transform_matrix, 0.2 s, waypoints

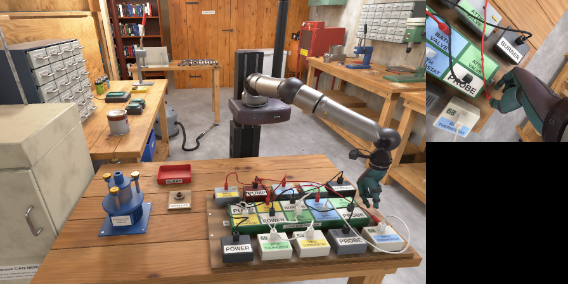R 695 230 71, 62 -3 -78, -78 6 -62, 12, tips 15 27 124, 15 66 125, 6 44 75, -10 40 66, -22 39 60. Base. Camera 1284 -422 670, -88 14 -45, 16 99 -1
matrix: -0.068 -0.782 0.619 0.695 -0.998 0.064 -0.029 0.230 -0.017 -0.620 -0.785 0.071; gripper: 0.012; thumb: 0.015 0.027 0.124; index: 0.015 0.066 0.125; middle: 0.006 0.044 0.075; ring: -0.010 0.040 0.066; little: -0.022 0.039 0.060
base: 0.000 0.000 0.000

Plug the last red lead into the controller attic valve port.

matrix: -0.065 -0.782 0.620 0.695 -0.998 0.062 -0.027 0.231 -0.017 -0.620 -0.784 0.064; index: 0.015 0.066 0.126; little: -0.021 0.039 0.060
